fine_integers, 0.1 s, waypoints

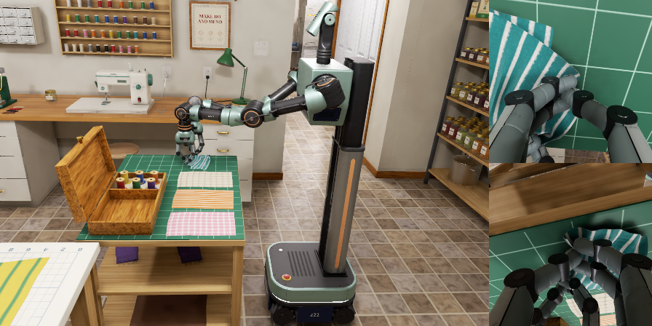R 630 -27 886, 1 36 -93, -99 15 5, 0, tips 0 3 142, 12 11 145, -12 9 144. L 657 48 877, -1 -1 -100, 100 7 -1, 0, tips 0 -2 143, 12 -2 146, -12 -5 143. Base. Camera 481 1706 1582, -5 -92 -40, -100 4 3
62962,-2680,88641,-18593,21897,3941,0,0,292,14185,1152,1141,14506,-1151,866,14423,65720,4799,87672,-21426,-22936,182,0,0,-155,14284,1152,-172,14647,-1152,-526,14325,0,0,0

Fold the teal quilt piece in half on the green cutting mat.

63577,-2544,90326,-18593,21902,3957,0,0,1539,13359,1152,-45,13997,-1151,-110,13992,65952,5237,89283,-21454,-22938,200,0,0,-1589,13399,1152,1553,13760,-1151,226,13987,43,-70,1
